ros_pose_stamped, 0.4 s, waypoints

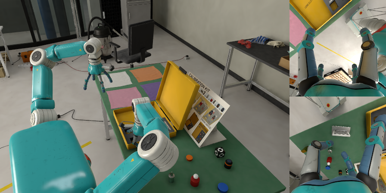R 406 -30 208, -1 0 -100, 97 25 -1, 32, tips 0 -23 123, 95 0 109, 0 22 123, -95 0 110. L 349 334 358, 0 0 -100, 0 -100 0, 126, tips 0 73 123, 73 0 123, 0 -73 123, -73 0 123. Base. Camera 55 -657 952, 42 72 -56, 86 -51 -1
right_pose: {position: {x: 0.4061, y: -0.0298, z: 0.2077}, orientation: {x: -0.613, y: -0.790, z: 0.002, w: 0.002}}
right_gripper: {position: 0.0319}
right_thumb: {thumb_x: 0.0000, thumb_y: -0.0229, thumb_z: 0.1230}
right_index: {index_x: 0.0952, index_y: 0.0000, index_z: 0.1095}
right_middle: {middle_x: 0.0000, middle_y: 0.0224, middle_z: 0.1231}
right_ring: {ring_x: -0.0952, ring_y: 0.0000, ring_z: 0.1095}
left_pose: {position: {x: 0.3492, y: 0.3340, z: 0.3578}, orientation: {x: 1.000, y: 0.000, z: -0.001, w: 0.000}}
left_gripper: {position: 0.1261}
left_thumb: {thumb_x: 0.0000, thumb_y: 0.0727, thumb_z: 0.1231}
left_index: {index_x: 0.0728, index_y: 0.0000, index_z: 0.1231}
left_middle: {middle_x: 0.0000, middle_y: -0.0728, middle_z: 0.1231}
left_ring: {ring_x: -0.0728, ring_y: 0.0000, ring_z: 0.1231}
base: {forward: 0.0000, left: 0.0000, turn_left: 0.000}

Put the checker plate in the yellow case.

right_pose: {position: {x: 0.4234, y: -0.0235, z: 0.1646}, orientation: {x: -0.788, y: -0.615, z: -0.001, w: 0.003}}
right_gripper: {position: 0.0326}
right_thumb: {thumb_x: 0.0000, thumb_y: -0.0228, thumb_z: 0.1230}
right_index: {index_x: 0.0971, index_y: 0.0000, index_z: 0.1085}
right_middle: {middle_x: 0.0000, middle_y: 0.0230, middle_z: 0.1236}
right_ring: {ring_x: -0.0971, ring_y: 0.0000, ring_z: 0.1085}
left_pose: {position: {x: 0.3491, y: 0.3338, z: 0.3578}, orientation: {x: 1.000, y: 0.000, z: 0.000, w: 0.000}}
